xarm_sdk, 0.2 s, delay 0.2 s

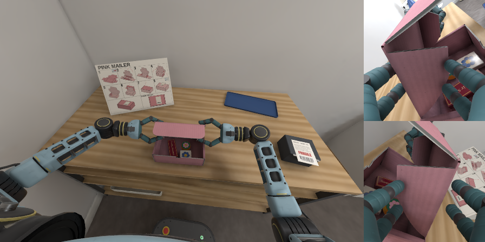R 481 -29 941, 8 98 -20, 78 6 62, 58, tips 19 -32 131, 19 42 132, -19 38 131, -19 -38 131. L 467 160 940, 25 -95 -21, -79 -7 -61, 50, tips 18 32 131, 19 -34 131, -19 -32 131, -19 32 131. Base. Head 8 48. Camera 131 12 1395, 66 9 -74, 14 -99 0
right.set_servo_cartesian([481.2, -29.3, 940.7, 108.1, -49.4, 161.5])
right.set_gripper_position(444)
right.move_thumb(18.7, -32.5, 131.2)
right.move_index(18.6, 42.0, 131.7)
right.move_middle(-18.6, 37.7, 131.5)
right.move_ring(-18.6, -38.2, 131.5)
left.set_servo_cartesian([467.0, 159.9, 939.8, -108.6, -49.5, -150.8])
left.set_gripper_position(383)
left.move_thumb(18.1, 32.5, 131.2)
left.move_index(18.6, -34.1, 131.4)
left.move_middle(-18.6, -32.4, 131.2)
left.move_ring(-18.6, 32.5, 131.4)
base.move(0.0, 0.0, 0.0)
head.move(8.0, 48.0)

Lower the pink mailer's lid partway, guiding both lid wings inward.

right.set_servo_cartesian([481.9, -55.3, 939.4, 108.1, -49.4, 161.5])
right.set_gripper_position(381)
right.move_thumb(18.7, -32.9, 130.6)
right.move_index(18.6, 34.0, 131.6)
right.move_middle(-18.6, 33.0, 131.4)
right.move_ring(-18.6, -33.7, 131.4)
left.set_servo_cartesian([463.2, 185.2, 939.1, -108.6, -49.5, -150.8])
left.set_gripper_position(379)
left.move_thumb(18.6, 33.5, 131.2)
left.move_index(18.6, -32.2, 130.4)
left.move_middle(-18.6, -32.8, 131.2)
left.move_ring(-18.6, 32.9, 131.4)
base.move(0.1, 0.0, 0.0)
